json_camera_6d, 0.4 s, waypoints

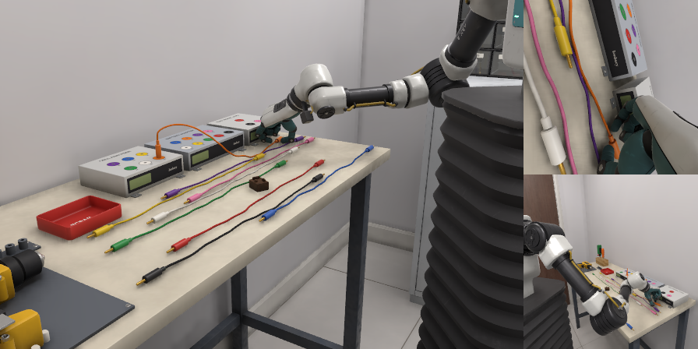R 41 -86 1417, 6 68 73, -99 -3 12, 11, tips 17 29 106, 18 65 108, 7 43 75, -10 40 66, -21 39 59. Base. Camera 390, -1 -94 -33
{"arm": {"position": [0.041, -0.086, 1.417], "rotation": [-0.102, 0.733, -0.672, -0.993, -0.031, 0.116], "gripper": 0.011, "thumb": [0.017, 0.029, 0.106], "index": [0.018, 0.065, 0.108], "middle": [0.007, 0.043, 0.075], "ring": [-0.010, 0.040, 0.066], "little": [-0.021, 0.039, 0.059]}, "base": [0.000, 0.000, 0.000]}

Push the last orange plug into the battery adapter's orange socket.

{"arm": {"position": [0.048, -0.084, 1.411], "rotation": [-0.330, 0.714, -0.618, -0.926, -0.117, 0.359], "gripper": 0.011, "thumb": [0.017, 0.029, 0.106], "index": [0.018, 0.065, 0.108], "middle": [0.007, 0.043, 0.075], "ring": [-0.010, 0.040, 0.065], "little": [-0.021, 0.039, 0.059]}, "base": [0.000, 0.000, 0.000]}
